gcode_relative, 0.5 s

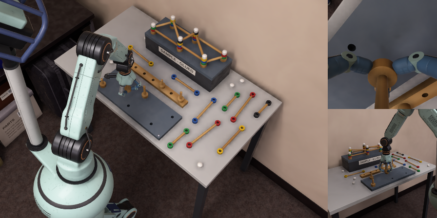R 410 194 81, 1 0 -100, 95 30 1, 28, tips 0 -22 132, 19 11 131, -19 11 131. Base. Camera -245 -716 1576, 39 39 -83, 70 -71 -1

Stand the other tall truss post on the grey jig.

G91 G1 X-35.6 Y-34.6 Z-33.1 A0.0 B0.0 C0.0 S13.0
